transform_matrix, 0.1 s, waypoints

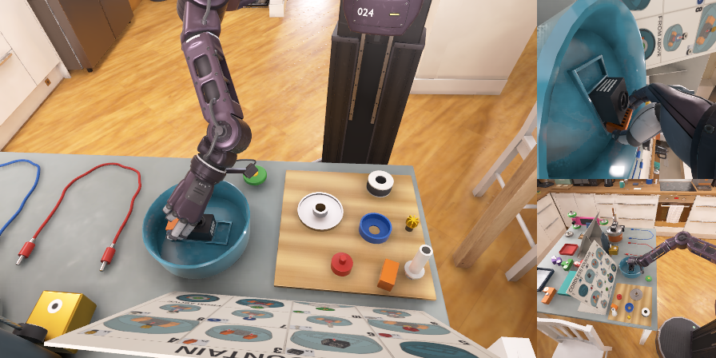R 653 -280 898, 12 -63 -77, 98 19 0, 37, tips 13 15 104, 20 64 105, 6 64 105, -8 35 47, -18 35 43. Base. Camera 922 28 1433, -60 -25 -76, -32 95 -6
matrix: -0.148 0.981 0.124 0.653 0.754 0.193 -0.628 -0.280 -0.640 0.001 -0.768 0.898; gripper: 0.037; thumb: 0.013 0.015 0.104; index: 0.020 0.064 0.105; middle: 0.006 0.064 0.105; ring: -0.008 0.035 0.047; little: -0.018 0.035 0.043
base: 0.000 0.000 0.000

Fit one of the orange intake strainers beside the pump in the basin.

matrix: -0.128 0.981 0.147 0.652 0.656 0.195 -0.730 -0.277 -0.744 0.003 -0.668 0.896; gripper: 0.022; thumb: 0.015 0.036 0.099; index: 0.019 0.052 0.103; middle: 0.005 0.053 0.102; ring: -0.008 0.035 0.048
